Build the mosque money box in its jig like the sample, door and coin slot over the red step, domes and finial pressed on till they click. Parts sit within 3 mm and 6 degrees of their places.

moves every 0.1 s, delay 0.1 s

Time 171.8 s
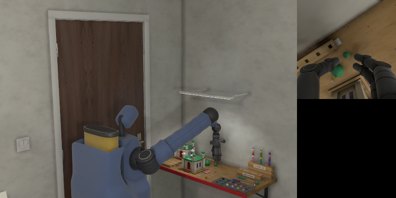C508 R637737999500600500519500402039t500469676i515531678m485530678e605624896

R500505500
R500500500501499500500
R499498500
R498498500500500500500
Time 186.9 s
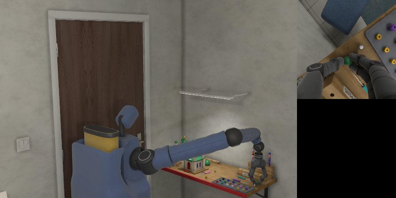C508 R696747899500600500400500495013t500482676i515516677m485519677e628641815

R498487500
R499487500
R499489500
hold
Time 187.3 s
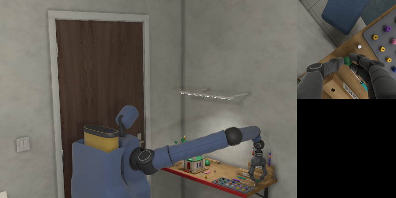C508 R696743898500600500400500495013t500482676i515516677m485518677e627639814

hold
hold
R494494503
R488489507
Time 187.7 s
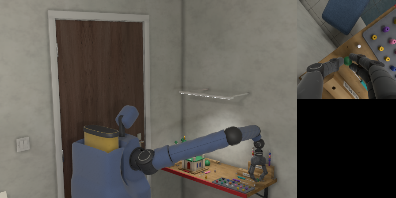C508 R696742899500600500400500495013t500482676i515516677m485518677e627639815

R477484515e497492503
R466481521e497491504
R457477528e496489506
R453476531e496488508
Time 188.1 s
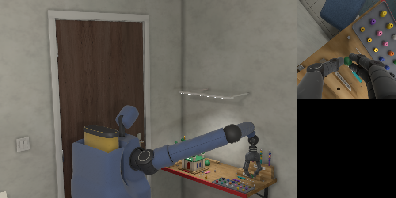C508 R685735906500600500400500495013t500482676i515516677m485518677e626635815

R450475532e492478513
R450474532e490474515
R450474532e491478516
R452476531e494485516
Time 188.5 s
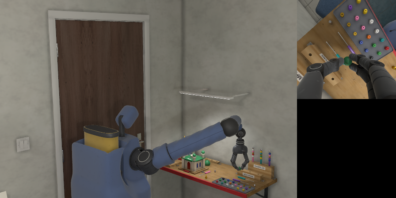C508 R664725919501600500400501495013t500482676i515516677m485518677e622626819

R457478529e491480517
R460480526e488475518
R461483525501500501500e490481517
R461486526e494489516
